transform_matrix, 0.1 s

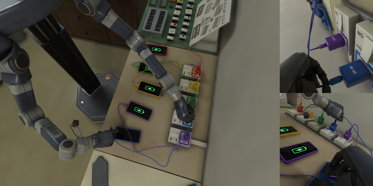R 506 -151 91, -7 42 -91, 67 69 26, 1, tips 18 34 106, 19 56 108, 6 45 62, -10 43 56, -22 42 51. L 784 180 117, 82 39 -41, -43 90 -1, 0, tips 18 -38 105, 19 -52 107, 7 -43 72, -10 -40 64, -21 -40 58. Base. Camera 708 -115 920, -26 25 -93, 75 66 -4
right matrix: -0.735 0.674 -0.074 0.506 0.591 0.690 0.417 -0.151 0.332 0.263 -0.906 0.091; gripper: 0.001; thumb: 0.018 0.034 0.106; index: 0.019 0.056 0.108; middle: 0.006 0.045 0.062; ring: -0.010 0.043 0.056; little: -0.022 0.042 0.051
left matrix: -0.366 -0.431 0.825 0.784 -0.186 0.902 0.389 0.180 -0.912 -0.011 -0.411 0.117; gripper: 0.000; thumb: 0.018 -0.038 0.105; index: 0.019 -0.052 0.107; middle: 0.007 -0.043 0.072; ring: -0.010 -0.040 0.064; little: -0.021 -0.040 0.058
base: 0.000 0.000 0.000

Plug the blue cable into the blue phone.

right gripper: 0.000; thumb: 0.020 0.044 0.101; index: 0.022 0.045 0.100; ring: -0.010 0.044 0.055; little: -0.021 0.041 0.051
left matrix: -0.367 -0.431 0.824 0.784 -0.186 0.902 0.389 0.180 -0.912 -0.011 -0.411 0.117; gripper: 0.001; thumb: 0.021 -0.060 0.090; index: 0.024 -0.031 0.090; middle: 0.007 -0.043 0.069; ring: -0.010 -0.040 0.061; little: -0.020 -0.041 0.056
base: 0.000 0.000 0.001
